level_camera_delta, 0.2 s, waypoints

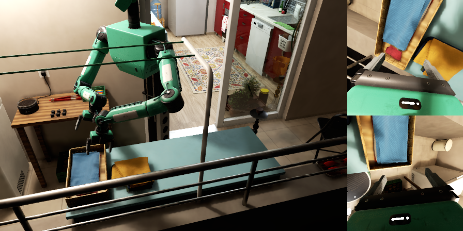R -525 998 1256, -45 87 -22, -77 -50 -40, 110. L -402 993 1062, -24 96 -12, 86 27 44, 110. Base. Camera 2013, 0 58 82, 100 -1 0

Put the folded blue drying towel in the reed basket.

done
